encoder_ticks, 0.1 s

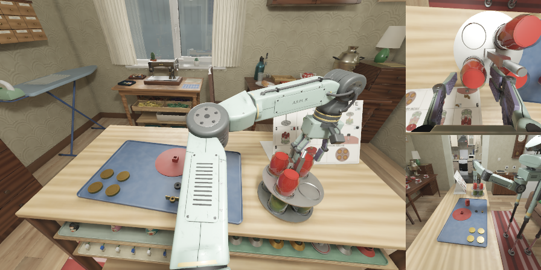R joints -9 110 82 82 -108 -100 -78, 683 -318 183, 0 0 -100, -3 100 0, 68. Torso joints 611. Base. Camera 244 6 559, 82 6 -57, 7 -100 0
1950,3295,2982,2977,814,908,1160,68,611,0,0,2048

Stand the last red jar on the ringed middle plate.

1958,3335,2961,2927,787,866,1185,68,611,0,0,2048
